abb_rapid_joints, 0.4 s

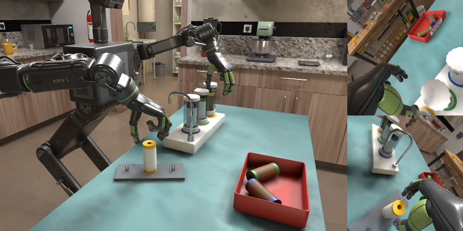R joints 119 78 -111 95 117 -66 -36, 459 -381 121, -1 0 -100, 66 75 -1, 54, tips 15 12 124, 24 82 126, 7 81 125, -10 40 66, -21 39 59. L joints 109 22 -94 86 85 -71 45, 548 15 174, -7 2 -100, -92 37 8, 66, tips 19 -7 124, 24 -88 125, 7 -87 125, -10 -40 66, -21 -39 60. Torso joints 342. Base. Camera 782 -959 432, -37 86 -35, 92 40 1
T_ROB_R: MoveAbsJ [118.6,78.3,-110.9,94.8,116.9,-66.4,-35.9], vmax, fine, tool0;
T_ROB_R: g_MoveTo 53.8;
T_ROB_R: Set_thumb [14.7,12.5,124.3];
T_ROB_R: Set_index [23.6,81.5,125.6];
T_ROB_R: Set_middle [6.6,80.9,125.0];
T_ROB_R: Set_ring [-9.8,40.1,66.1];
T_ROB_R: Set_little [-21.5,39.2,59.4];
T_ROB_L: MoveAbsJ [109.1,22.0,-93.6,86.0,85.0,-70.6,45.3], vmax, fine, tool0;
T_ROB_L: g_MoveTo 65.6;
T_ROB_L: Set_thumb [18.7,-6.9,124.0];
T_ROB_L: Set_index [24.1,-87.6,125.3];
T_ROB_L: Set_middle [6.6,-87.4,125.2];
T_ROB_L: Set_ring [-9.8,-40.0,66.2];
T_ROB_L: Set_little [-21.0,-38.8,59.6];
Set_torso [341.8];
Set_base [0.0,0.0,0.0];

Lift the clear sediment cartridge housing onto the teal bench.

T_ROB_R: MoveAbsJ [118.7,78.5,-110.8,95.0,116.8,-66.5,-35.8], vmax, fine, tool0;
T_ROB_R: g_MoveTo 54.0;
T_ROB_R: Set_thumb [14.9,12.2,124.3];
T_ROB_R: Set_index [23.6,81.6,124.8];
T_ROB_R: Set_middle [5.8,81.0,124.9];
T_ROB_R: Set_ring [-9.9,40.2,66.0];
T_ROB_R: Set_little [-21.4,38.9,59.5];
T_ROB_L: MoveAbsJ [100.7,25.3,-82.8,74.9,100.4,-69.1,-6.2], vmax, fine, tool0;
T_ROB_L: Set_thumb [15.7,-6.9,124.0];
T_ROB_L: Set_index [24.1,-87.4,125.3];
T_ROB_L: Set_middle [6.6,-88.1,125.2];
T_ROB_L: Set_ring [-9.8,-40.1,66.2];
T_ROB_L: Set_little [-20.7,-38.7,59.7];
Set_base [0.1,0.1,0.0];
